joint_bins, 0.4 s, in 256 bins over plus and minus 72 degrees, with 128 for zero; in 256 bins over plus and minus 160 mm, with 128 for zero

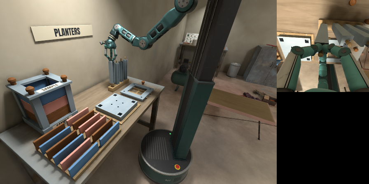R joints 30 38 75 36 -93 121, 564 -203 1067, 0 0 -100, -79 -61 0, 4, tips 0 -11 151, 4 2 150, -13 7 151. Torso joints 844. Base. Camera 301 893 1398, 1 -87 -50, -100 -5 6

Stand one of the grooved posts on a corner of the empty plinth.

110 119 152 121 126 150 50 127 134 122 122 124 120 134 124 119 128 128 128 128
